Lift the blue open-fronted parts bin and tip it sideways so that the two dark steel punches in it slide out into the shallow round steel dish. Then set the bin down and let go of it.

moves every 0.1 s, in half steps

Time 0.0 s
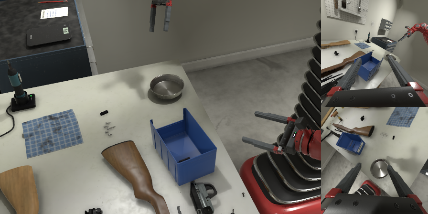C541 R487715609486577438434540564080e539685660 L556711465420518557549466580080e643689463

R501498502 L502498503
R502498503 L500500507497502499500
R502498508 L496504509494502497500
R502496515 L490512518487506494500
R502494522 L481520527479508489500
R500492532 L471528538472512484500
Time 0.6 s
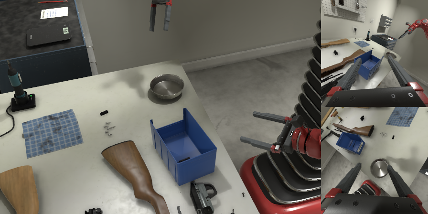C541 R487715610487577438434540564080e539685661 L555713467422523558550469581080e641687464

R498492540e500484539 L465534546465516481495
R497490550e502474555 L462538553461518481500e439464522
R496488560e505466564 L459542557460520480490e436474529
R498484567e506460569 L459542557461522481500e434484530
R499484568e507460568 L457540558461524481495e428500531
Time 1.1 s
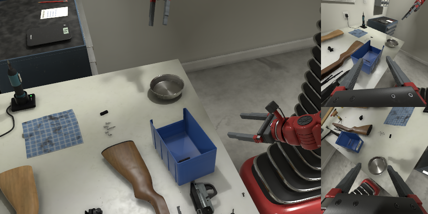C541 R486714620487577438434540564080e540680671 L547721477433547558557482580070e631681469

R497484569e508456565 L454540560461526481500
R495484570 L453542558462526483494
R496486572e507452559 L453542558462528483500
R497484569e507450554 L455542557465528484496
R497486569e508442553 L455544557465530484500e400542550
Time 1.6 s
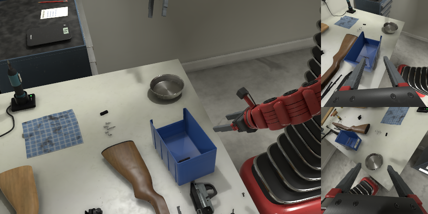C541 R485711633487577438434540564080e541672683 L538729488451568554570493571055e615680475

R497484569 L456544556466530485500
R498486567 L457548553469532486500
R496486560 L459550552469534486500
R498488552 L463546547472534489500
R498488540e498470520 L468540540474532492500e440480524
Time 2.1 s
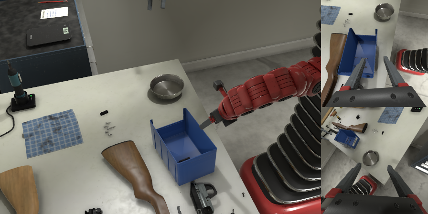C541 R484709644487577438434540564080e542666691 L530738497468582548582499557055e597682484

R499490531 L478534529482526497500
R502492522 L486528520487520498500
R502494515 L491516512493514500500
R502496508
L499502503
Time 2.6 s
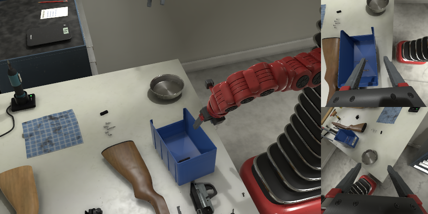C541 R484708650487577438434540564080e542663693 L526744503477587543590502543055e589680488

hold
hold
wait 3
R504496500 L503496501
L504494500
hold
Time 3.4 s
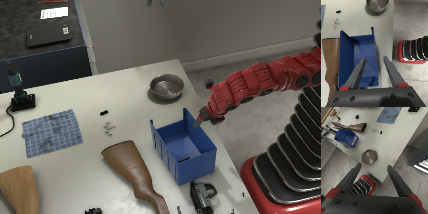C541 R484708650487577438434540564080e542663693 L526744503477587543591503542055e589680488

hold
R504498500 L503498501
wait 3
L502508503
L499520505
L494542513
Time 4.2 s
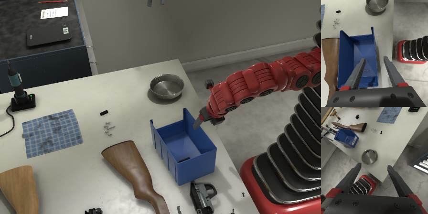C541 R484708650487577438434540564080e542663693 L526745503477587543591503542055e589681488

L490560518
L488576523
L491584524501500502500
L490578522
L493566520
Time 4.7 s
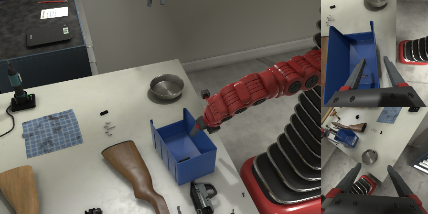C541 R484708650487577438434540564080e542663693 L523759507478587544591502542055e585688490

L496550516
L500536512
L501520506
hold
hold
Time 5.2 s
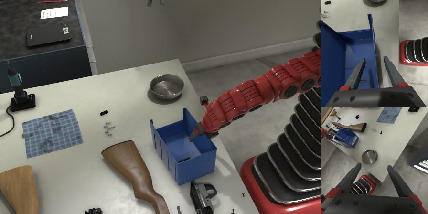C541 R484708650487577438434540564080e542663693 L522767509477587544591503542055e584691491

L500498500500500500460
L502496499500500500460
L502496499500500500460
L503496501500500500460
hold
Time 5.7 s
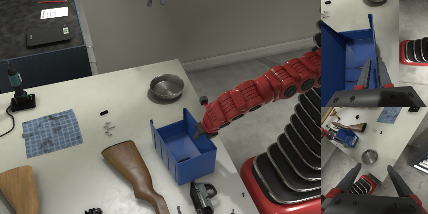C541 R484708650487577438434540564080e542663693 L522767509477587544591503542015e584691491

L503498501
hold
hold
hold
hold
L502484499
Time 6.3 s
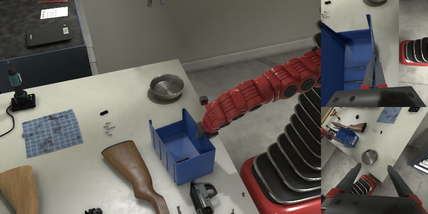C541 R484708650487577438434540564080e542663693 L522767509477587544591502542003e584691492

L500466500497498499500
L498432508494498497500
L496410521487498494500
Re495498499 L497412534487502494500e486462536
Re496498498 L499432531489500493500e485514541
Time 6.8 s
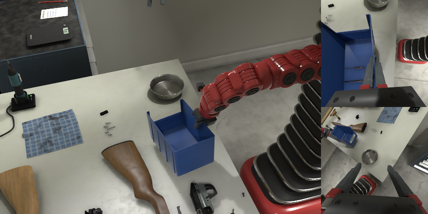C541 R484708650487577438434540564080e542663693 L521754512481590538590501543003e583683495

L500456519493496492500e485546541
L500468507496490493500e482546536
L503476505495490491500e480524533
L504476511495492491500e480504526
L503474517495496491500e483488522
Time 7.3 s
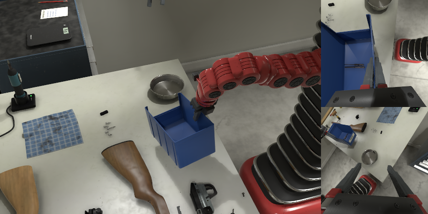C541 R484708650487577438434540564080e542663693 L521748515485593534588497547003e580688502

L503474517496496493500
L500472516494496494500
L498466524494494490500e476470519
L496448549492486479500e458434523
Re496496498 L493434571493480469500e439402531
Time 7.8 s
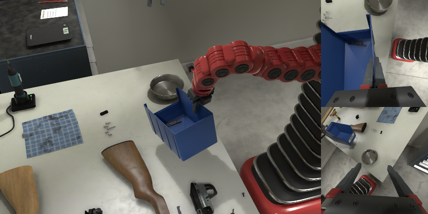C541 R484708650487577438434540564080e542663693 L520743519490595531586492550003e576683505

L492426588495472464500
Re498496497 L489426595496470463500e419402555
Re497498499 L487434600499468463500e416416566
L485442604504468463500
L483446608507466465500
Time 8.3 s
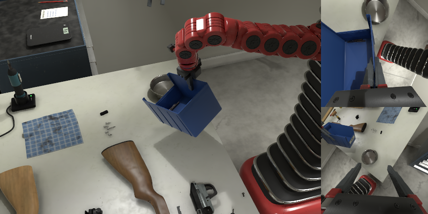C541 R484708650486577438434540564080e542663693 L518730539513594530567469568003e561665515

L482452611511464468500
L482456615515464470500
L480462616519462473500e448476561
L479466617521464476500e454500555
L476472616523462477500
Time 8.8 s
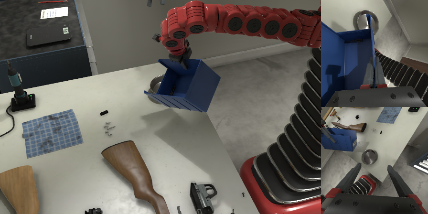C541 R484708650487577438434540564080e543663693 L513723562521586546540449576003e549657527

L476474616524462479500
L476480616526462478500
L473480616527462479500
L475482615527462479500
L474486613530462480500
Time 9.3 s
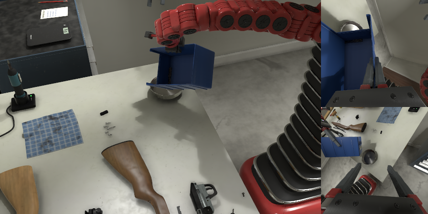C541 R484708650487577438434540564080e542663693 L507720585519572567511431571003e543658536

L473488611530462480500
L473490604531462482500
L475496599531462482500
L479502589534464482500
L484506579534466482500
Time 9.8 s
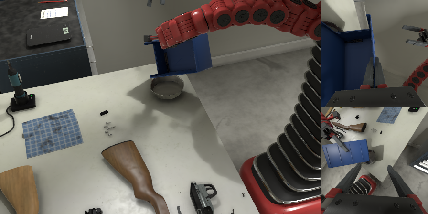C541 R484708650487577438434540564080e542663693 L502720605507553584486417554003e542660543

L493514567536470483500
L501516553538472482500
L513520538536478483500
L519516524531482486500
L524510514523488488500
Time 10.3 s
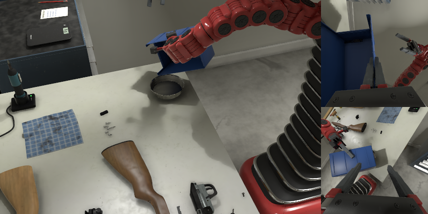C541 R484708650487577438434540564080e542663693 L502724615497533594470410531003e543669545

L521504504517492493500
hold
hold
L503498498503500498500
L503496498
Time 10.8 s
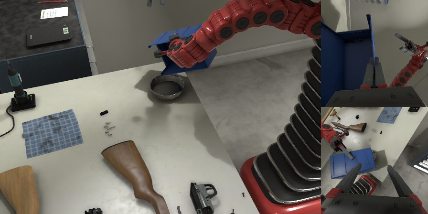C541 R484708650487577438434540564080e542663693 L504725616495527596466409523003e544671544

L503496498503500498500
L503494498503498498500
hold
hold
L501498495505498497500
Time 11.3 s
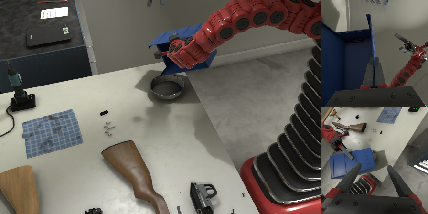C541 R484708650487577438434540564080e542663693 L504725616494526596465409522003e544672543

L497500488511496496500
L493498476518492492500
L488496468524488490500
L483498459530486487500
L483500456532484488500
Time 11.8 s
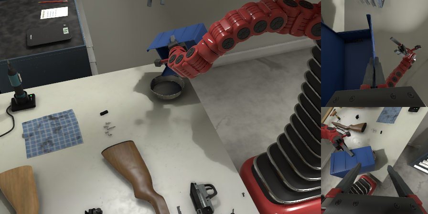C541 R484708650487577438434540564080e542663693 L501725611490513599459409508003e544679540

L486500457532484488500
L486502457530484487500
L488500463526488489500
L491496468523490491500
L493498472520490491500
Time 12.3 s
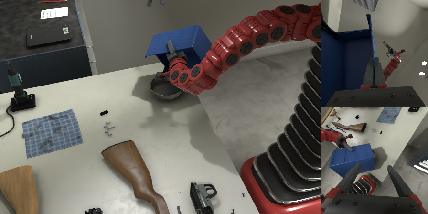C541 R484708650487577438434540564080e542663693 L498726604481497598453413488003e547692535

L494498474518490492500
L494496474518492492500
L495496475518492494500
L495492475519492493500
L496482477519490493500
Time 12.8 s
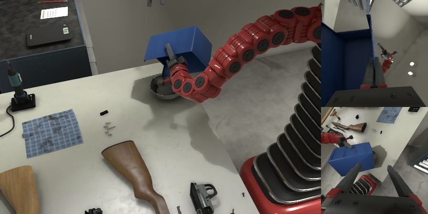C541 R484708650487577438434540564080e542663693 L496726599475486596450417475003e549700533

L499462482518492492500
L500444488517492493500
L503440494513496495500
L504448495510496497500
L503462494506498499500
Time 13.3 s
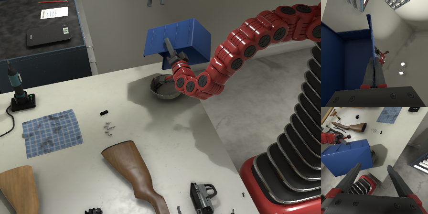C541 R484708650487577438434540564080e542663693 L496717597470479593448422466003e550695531

hold
hold
hold
L504496500
hold
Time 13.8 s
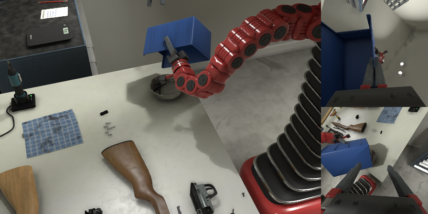C541 R484708650487577438434540564080e542663693 L496716597470479593448422465003e550693531

hold
L504494500500504500500
L506494499495508503500
L508494498488514507500
L510494494479518512500
L513496490473522518500
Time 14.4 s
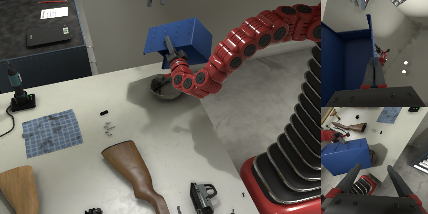C541 R484708650487577438434540564080e542663693 L496716597477484596448419473003e549692530

L516500484469522523500e487488478
L519508473470522527500e493500469
L523514463469520530500e496502465
L524524451471518533500e506516459
R503496498 L525528444470516536500e511516459
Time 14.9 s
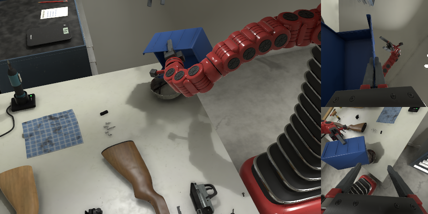C541 R484708650487577438434540564080e542663693 L499718592493503600463407500003e547690525

L529526434470514536500e511502459
L530518424470512536500e514478457
L531512419470510536500
L531508414469510537500
L531506414468510540500
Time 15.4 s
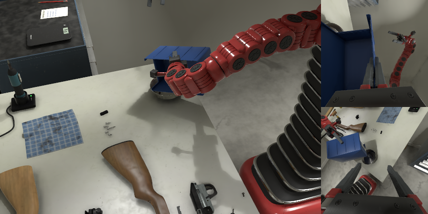C541 R484708650487577438434540564080e542663693 L504723578497523597488403523003e549683516

L531506412467512538500
L530508413468512540500
L530510413469514537500
L529512411469514537500
L527512412469516537500
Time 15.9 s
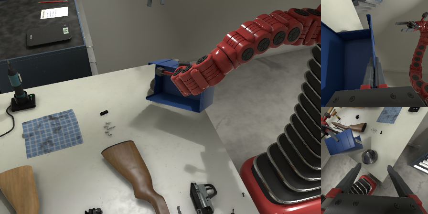C541 R484708650487577438434540564080e542663693 L509725561496543590516411543003e553669508

L525512420470516532500
L524510430474516527500
L522508436477516523500e518478475
L523512433474518522500e523486472
L525516425470522525500e530496468
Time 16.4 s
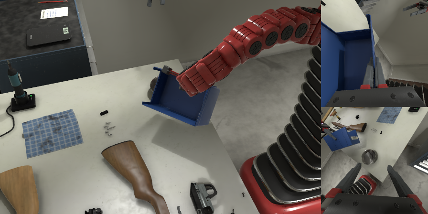C541 R484708650487577438434540564080e542663693 L513728547495559581537426556003e557662503

L528520418469524526500e536506467
L529522415468528528500e543522463
L528522418469528530500e550542459
L528526421471530529500e558562456
L526528422473528532500
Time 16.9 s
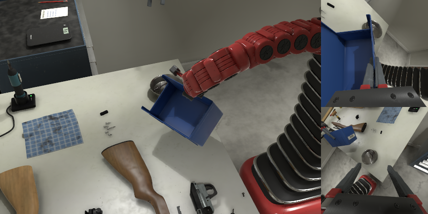C541 R484708650487577438434540564080e542663693 L517733531497575566560448561003e565665497

L524536423474528531500e551558465
L523548426475528533500
L520560432475530536500
L517576439475528536500
L514584445476526538500
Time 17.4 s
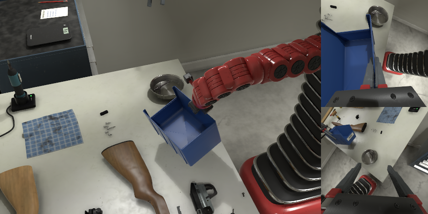C541 R484708650487577438434540564080e542663693 L521744516491584554581475553003e575676491

L512588458479524536500
L507586465481520535500
L507582477484516528500
L506576483489510521500
L506560490493506511500
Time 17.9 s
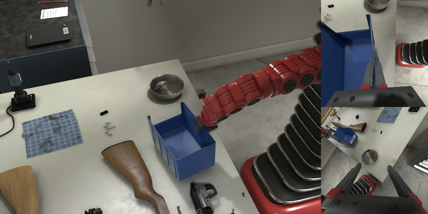C541 R484708650487577438434540564080e542663693 L522761510479586546590498543003e583687491

L505542492
L503524498
hold
L504504500
hold
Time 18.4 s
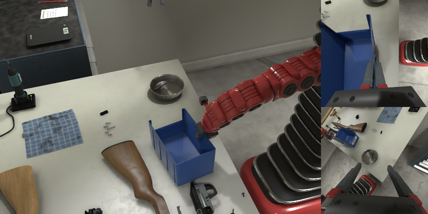C541 R484708650487577438434540564080e542663693 L522766509477587544591502542003e583690491

hold
hold
L503500501499500498527
hold
hold
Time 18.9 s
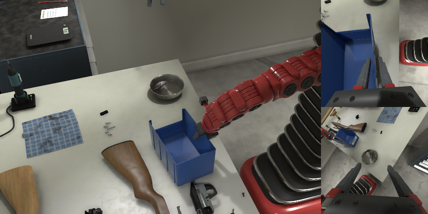C541 R484708650487577438434540564080e542663693 L522767509477587544591502542028e583690491

hold
L504496500500500500527
L505484497
L508470490501500502530
L511440479
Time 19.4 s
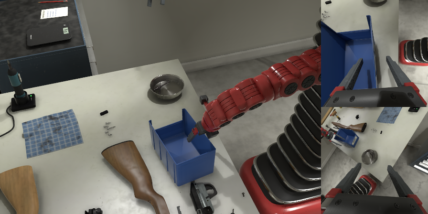C541 R484708650487577438434540564080e542663693 L523765508477587544591502542074e584689491

L517412469503500501509
L522386455509500504500
L527372447516500507500e536464446
L530378440519500509500
L529390443519500509500
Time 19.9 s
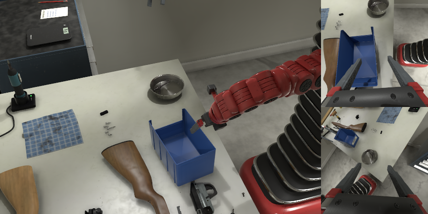C541 R484708650487577438434540564080e542663693 L526744500474583549590503543080e590682484

L525414452516502507500
L518438464
L511464479
Re498498497 Le496466486
L504490500
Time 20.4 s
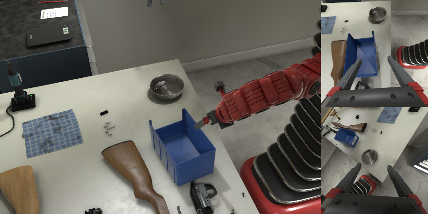C541 R484708650487577438434540564080e542663693 L529734494472580554590503543080e593680478

hold
hold
L502496499
hold
hold
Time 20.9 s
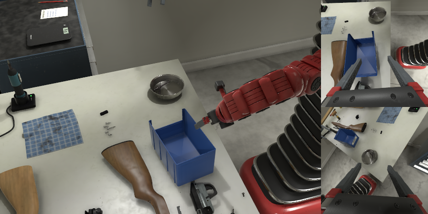C541 R484708650487577438434540564080e542663693 L529734494473579554590502543080e593676477

hold
hold
hold
hold
hold
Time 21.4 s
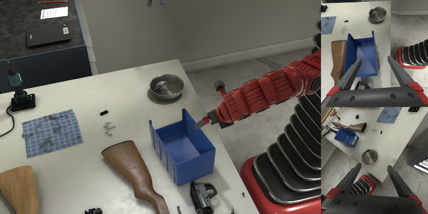C541 R484708650487577438434540564080e542663693 L529734494473580554590502543080e593676477

hold
hold
hold
hold
hold
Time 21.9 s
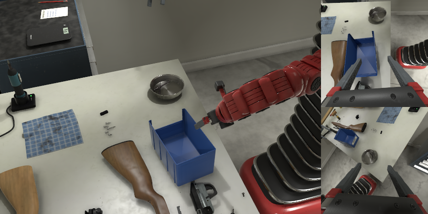C541 R484708650487577438434540564080e542663693 L529734494473580554590502543080e593676477

done
